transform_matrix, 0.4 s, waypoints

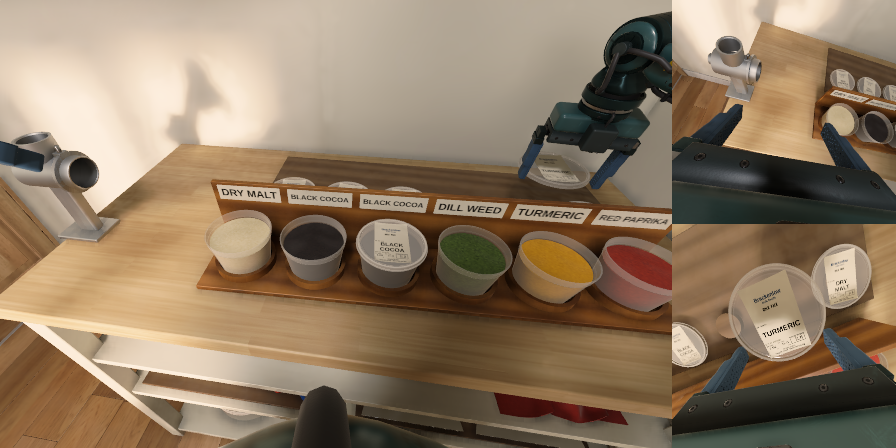R 547 -418 970, 11 -5 -99, -34 -94 1, 105. L 419 382 1090, 70 -10 -71, -14 -99 0, 110. Base. Head -2 41. Camera 114 -3 1247, 75 -3 -66, -4 -100 0
right matrix: 0.934 -0.339 0.113 0.547 -0.335 -0.941 -0.054 -0.418 0.125 0.012 -0.992 0.970; gripper: 0.105
left matrix: 0.703 -0.141 0.697 0.419 -0.098 -0.990 -0.101 0.382 0.704 0.002 -0.710 1.090; gripper: 0.110
base: 0.000 0.000 0.000
head: -0.036 0.719

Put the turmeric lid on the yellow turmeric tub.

right matrix: 0.856 -0.318 0.408 0.410 -0.283 -0.948 -0.146 -0.367 0.434 0.009 -0.901 0.987; gripper: 0.096
left matrix: 0.703 -0.141 0.697 0.418 -0.098 -0.990 -0.101 0.381 0.704 0.002 -0.710 1.090
